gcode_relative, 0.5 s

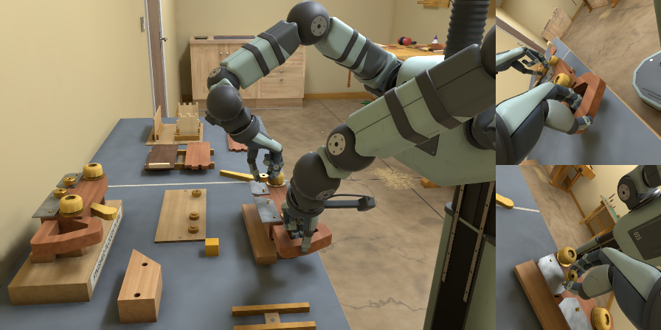R 434 -88 986, 0 0 -100, -98 -21 0, 17, tips 13 24 104, 20 55 106, 5 53 105, -9 36 46. L 419 118 936, 0 0 -100, 9 100 0, 18, tips 13 -24 104, 20 -57 106, 6 -53 105, -8 -36 47. Base. Camera 675 746 1357, -22 -90 -37, -97 24 0

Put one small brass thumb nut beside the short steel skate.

T1 G91 G1 X-0.3 Y-1.2 Z-1.0 A0.0 B0.0 C0.0 S1.8
T2 G91 G1 X0.0 Y0.0 Z0.0 A0.0 B0.0 C0.0 S3.3
